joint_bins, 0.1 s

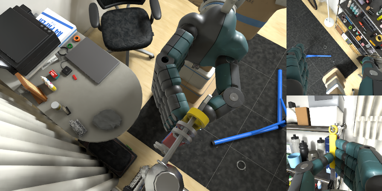R joints 105 4 37 3 -47 108, 847 93 1062, 96 28 -1, 28 -96 0, 3, tips 0 -15 177, 43 13 182, 14 13 182, -14 13 182, -43 13 182. L joints 28 127 87 -72 102 -36, 368 603 887, 29 30 -91, 80 -60 6, 156, tips 0 97 180, 43 -93 183, 14 -93 183, -14 -93 183, -43 -93 183. Torso joints 734. Camera 948 82 1350, -28 -19 -94, -60 80 2

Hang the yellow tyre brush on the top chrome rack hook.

127 128 129 127 128 128 0 128 128 128 128 128 128 128 128 128 128 128 128 128 128 128 128 128 128 128 128 128 255 128 128 128 128 128 128 128 128 128 128 128 128 128 128 128 128
